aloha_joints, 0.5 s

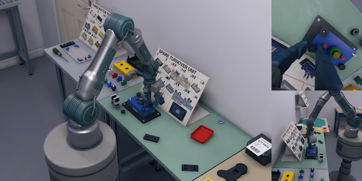R joints -2 36 115 0 29 -5, 520 13 932, -1 0 -100, -11 99 0, 29. Torso joints 260. Base. Camera -745 -1081 2218, 59 56 -58, 68 -74 -2
[-0.028, 0.634, 2.000, -0.008, 0.513, -0.080, 0.32, 0.260, 0.000, 0.000, 0.000]

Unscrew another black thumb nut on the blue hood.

[-0.020, 0.658, 1.967, -0.014, 0.521, 0.783, 0.32, 0.260, 0.000, 0.000, 0.000]
